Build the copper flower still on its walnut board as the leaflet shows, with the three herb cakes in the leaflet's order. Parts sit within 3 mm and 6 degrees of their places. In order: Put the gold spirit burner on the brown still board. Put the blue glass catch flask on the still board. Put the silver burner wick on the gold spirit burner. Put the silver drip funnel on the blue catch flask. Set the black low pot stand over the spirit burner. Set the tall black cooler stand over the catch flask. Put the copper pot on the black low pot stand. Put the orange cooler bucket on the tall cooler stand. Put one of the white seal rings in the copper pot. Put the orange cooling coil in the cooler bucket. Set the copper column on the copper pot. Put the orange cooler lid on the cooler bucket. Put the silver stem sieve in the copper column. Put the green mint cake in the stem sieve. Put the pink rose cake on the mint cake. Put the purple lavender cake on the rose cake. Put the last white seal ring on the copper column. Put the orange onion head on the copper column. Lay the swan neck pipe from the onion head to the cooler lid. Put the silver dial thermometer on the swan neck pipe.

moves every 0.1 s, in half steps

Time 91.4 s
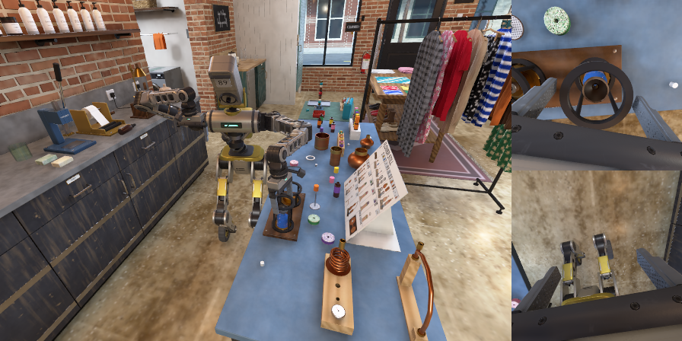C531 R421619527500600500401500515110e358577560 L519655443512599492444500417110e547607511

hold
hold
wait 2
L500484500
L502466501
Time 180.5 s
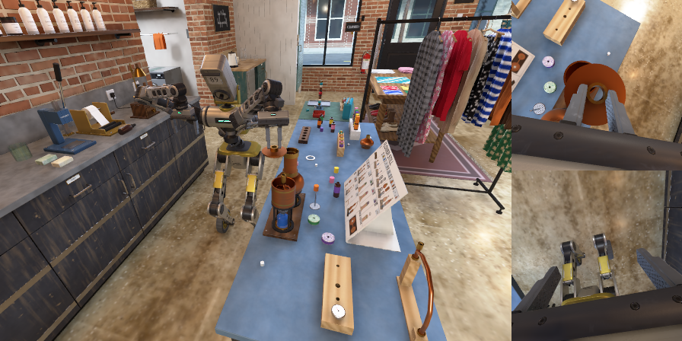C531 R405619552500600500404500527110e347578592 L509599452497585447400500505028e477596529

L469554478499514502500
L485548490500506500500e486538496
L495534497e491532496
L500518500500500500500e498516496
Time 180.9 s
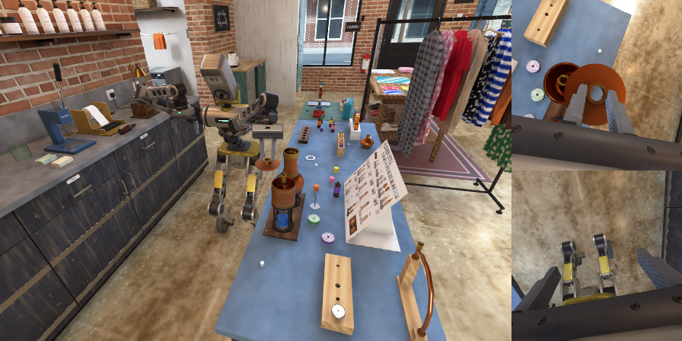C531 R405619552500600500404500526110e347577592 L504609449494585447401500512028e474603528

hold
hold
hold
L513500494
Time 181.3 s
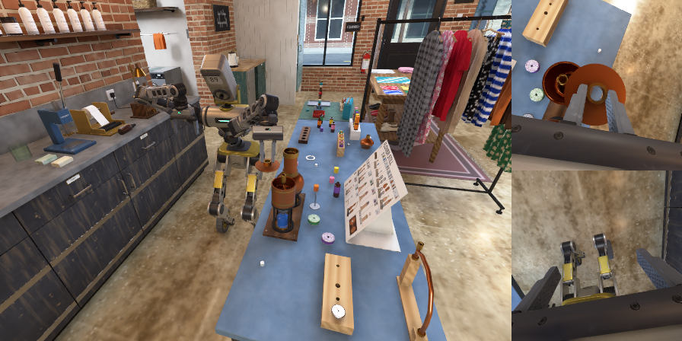C531 R405619552500600500404500527110e347578592 L504609449493585447401500512028e474603528

L528500490
L543500485
L551502480
L551508480
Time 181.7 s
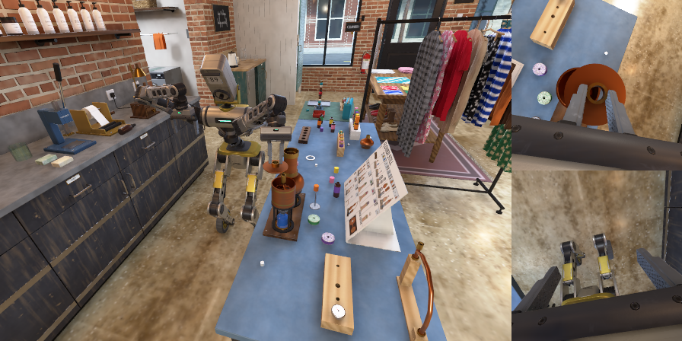C531 R405619552500600500404500526110e347578592 L513610446494585447401500512028e481602525

L543514485
L525520490
L509524497
L500522500
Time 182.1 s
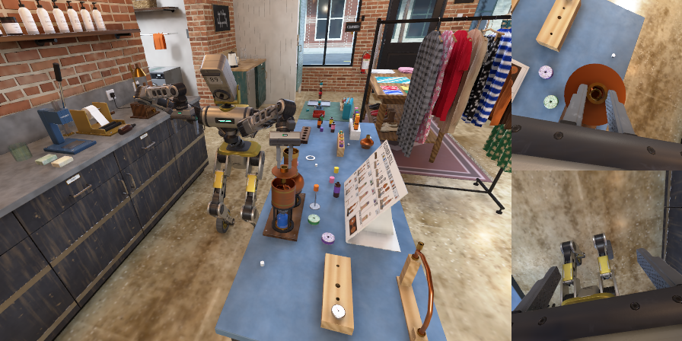C531 R405619552500600500404500527110e347578592 L519614444493585447401500512028e485603523

L499518502
L500518500
L500520500
L500526500
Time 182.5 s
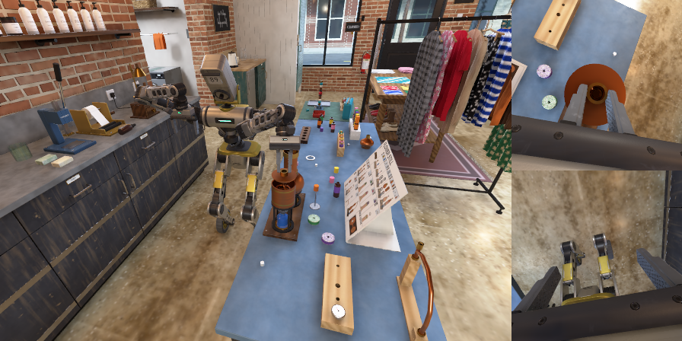C531 R405619552500600500404500527110e347578592 L519618444493584447401500512028e484606523

L500532500
L500528500
L500520500
L500516500
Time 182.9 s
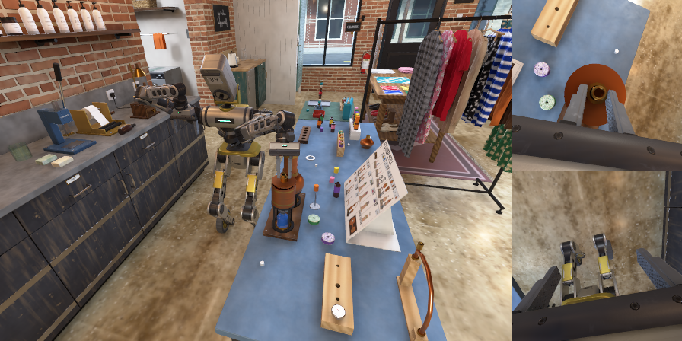C531 R405619552500600500404500527110e347578592 L519624444493584447401500512028e482610523

L500514500
hold
L500502500
hold
hold
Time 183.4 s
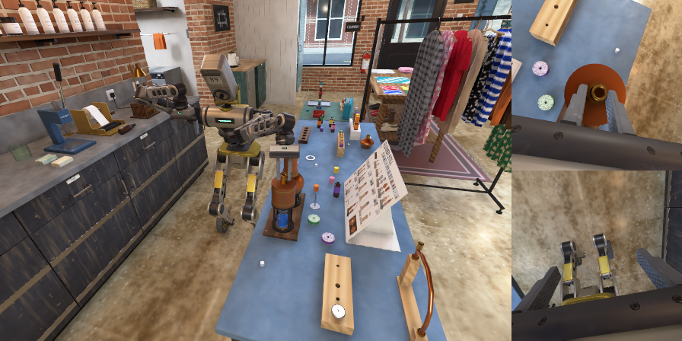C531 R405619552500600500404500527110e347578592 L519626444493584447401500512028e481611523

L500500500500500500517
L501498498
hold
hold
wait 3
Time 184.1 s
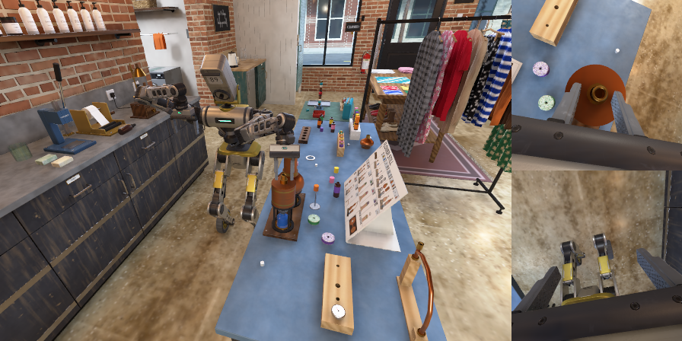C531 R405619552500600500404500527110e347578592 L519626443493584447401500512045e482611523

L500486500
L500468500
L502450501
L505440503500502500500
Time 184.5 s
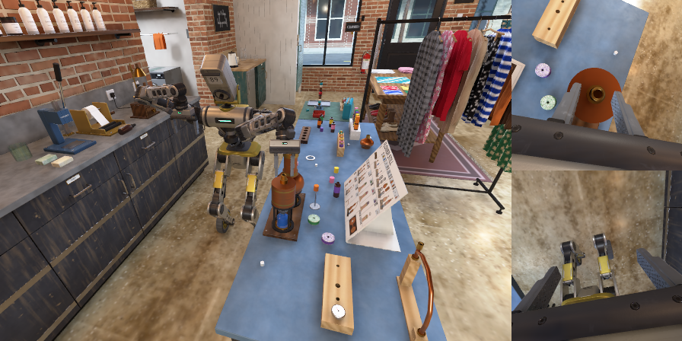C531 R405619552500600500404500527110e347578592 L519620443494585447401500512045e484607523

L524440511503508499500
L546452518506514499481
L557484523507518500500
L555514521507518500500
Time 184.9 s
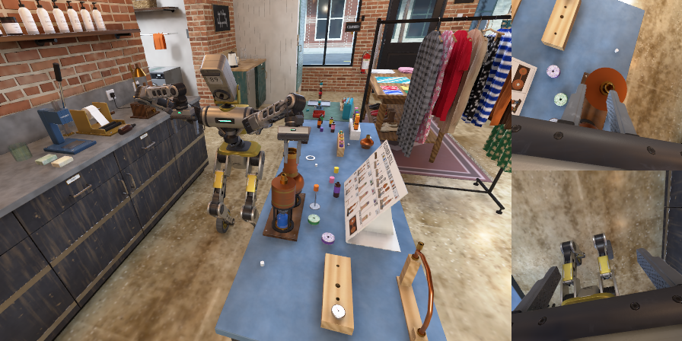C531 R405619553500600500404500526110e347578592 L527610447489586451402500522026e493599522

L541522514506512499500
L525518509504508498500
L510508507
L503502502
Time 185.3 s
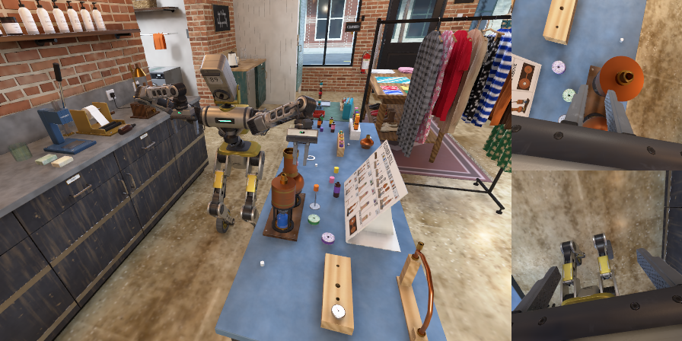C531 R405619552500600500404500527110e347578592 L534614449487588454404500528026e498599521

hold
hold
B495500503
B482500512
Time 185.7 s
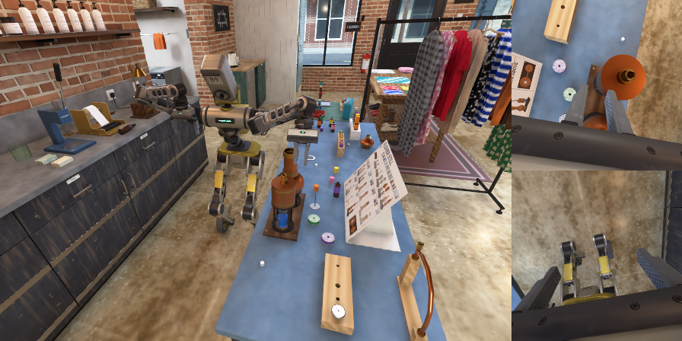C531 R406619553500600500403500526110e347578592 L535614451487588455404500528026e498599522

B467499522
L506496506 B458499529
B457499529
B466499522
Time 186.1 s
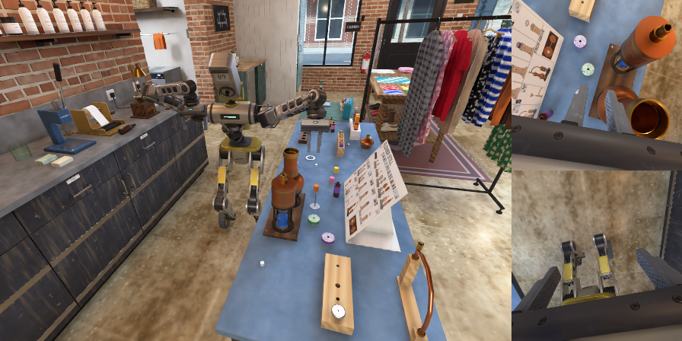C531 R416619567500600500402500518110e353578600 L554614476491588453402500519026e510599541

B483500512
L496502495
L495506492
hold
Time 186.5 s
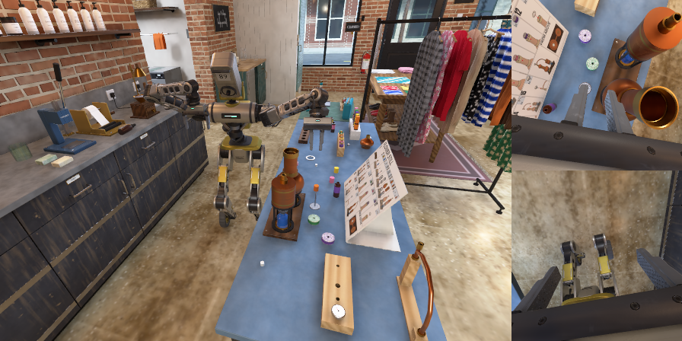C531 R417619568500600500401500517110e355578602 L555614479491588453402500518026e512600547

L501498503
hold
hold
hold
L502510501503504499500
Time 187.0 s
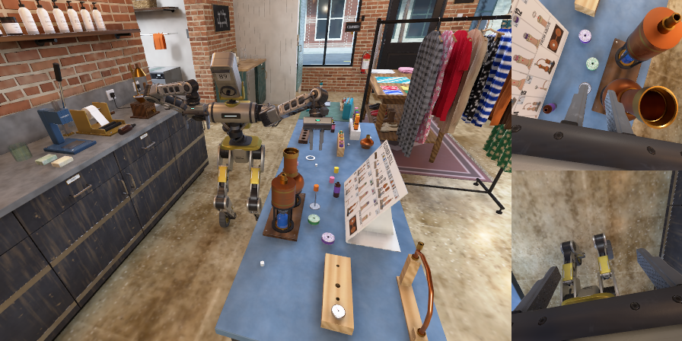C531 R417619568500600500401500517110e355578602 L555614479491588453402500519026e512600546

L504524500504510500500
L509540501506516499500
L511552502508520498500
L512566503512524496500
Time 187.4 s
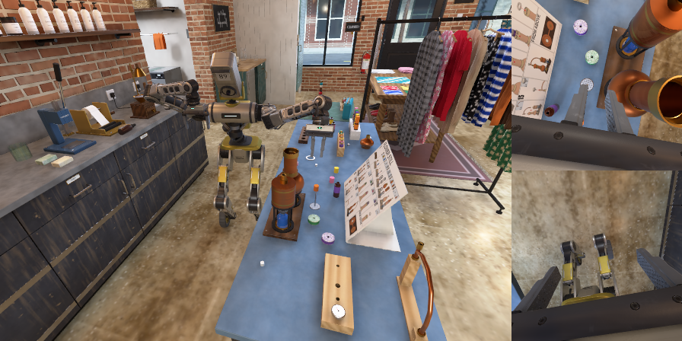C531 R417619568500600500401500517110e355578602 L558624479487591460405500531026e515603546

L516578505512528496500
L518582505512530496500
L518580505512530493500
L514572504509526494500
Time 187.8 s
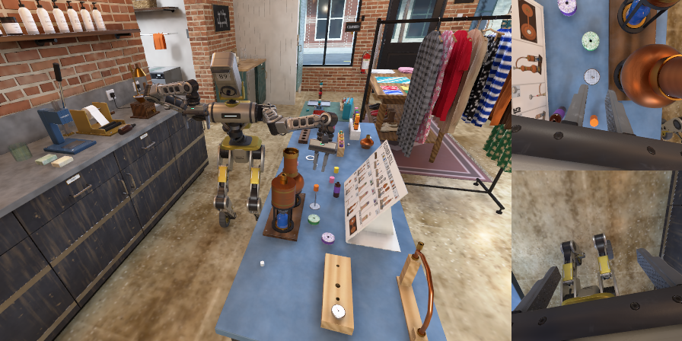C531 R417619568500600500401500516110e355578602 L561642480483595472414500552026e521610545

L511562502508518495500
L509544501505512496500
L504528500
L502512501
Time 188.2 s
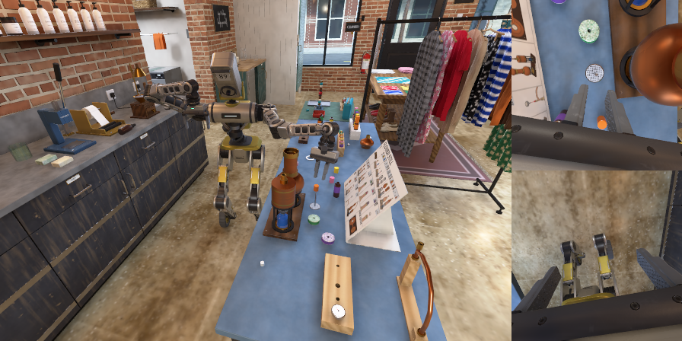C531 R417619568500600500401500517110e355578602 L563651481483596476419500558026e524615545

L500504500500500500500
hold
L500500500
hold
hold
L498498499
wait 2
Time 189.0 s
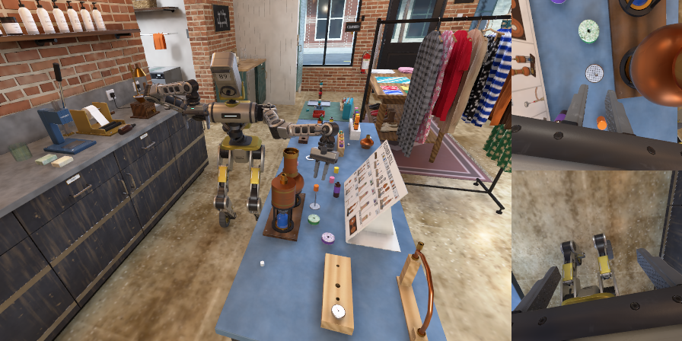C531 R417619568500600500401500516110e355578602 L563651481483596476419500558026e524615544

hold
L498510496
L497520493
L495532490
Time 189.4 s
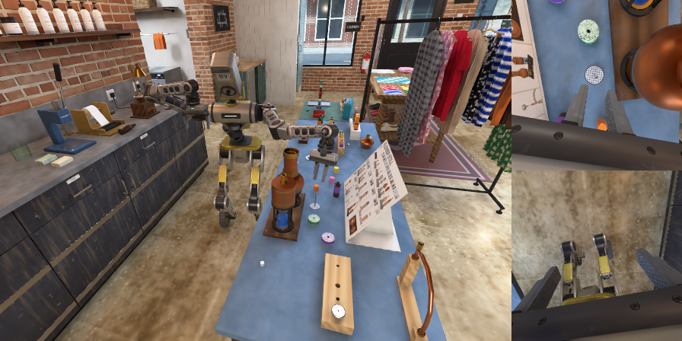C531 R417619568500600500401500516110e355578602 L562654479483596476419500558026e524616544

L494540487
L493546486
L493548488
L493542488500500500500
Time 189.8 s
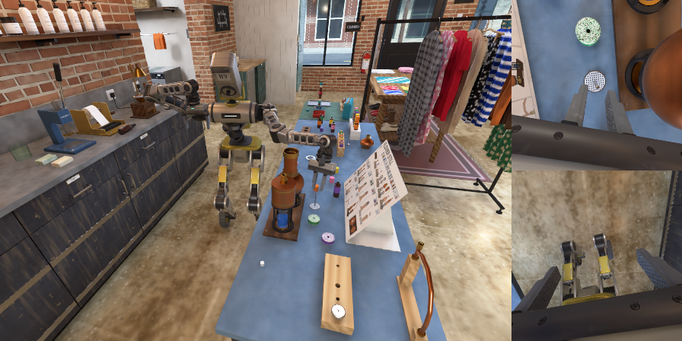C531 R417619568500600500401500516110e355578602 L560664477483596477419500558026e524621545

L494534491
L496524495
L498516496
hold
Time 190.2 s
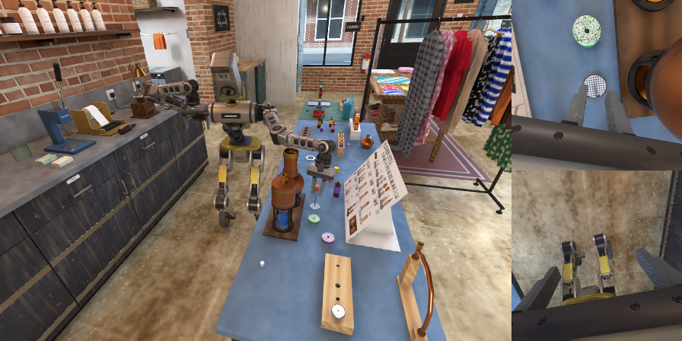C531 R417619568500600500401500516110e355578602 L560669475483596477419500558026e525623545

hold
L500500500500500500474
hold
hold
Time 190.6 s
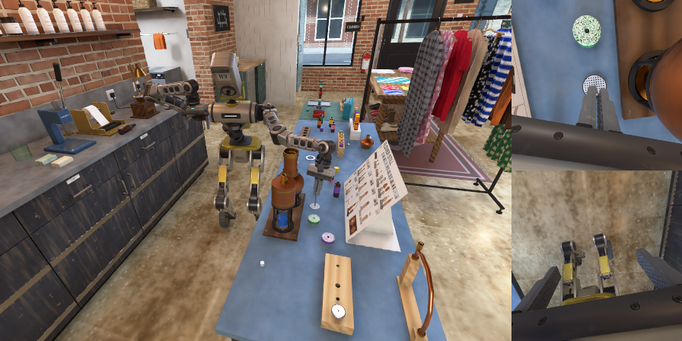C531 R417619568500600500401500517110e355578602 L560669475483596476419500558005e525624545

hold
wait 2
L500486500
L500470500
L500450500
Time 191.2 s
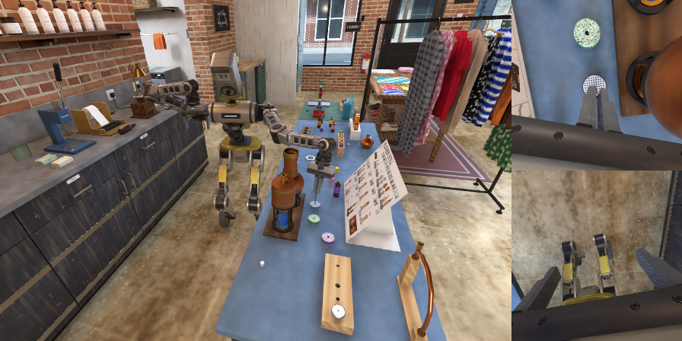C531 R417619568500600500401500517110e355578602 L560664475483596477419500558005e525622545

L500434500
L499418502
L500406504500496500500
L503400509500492500500
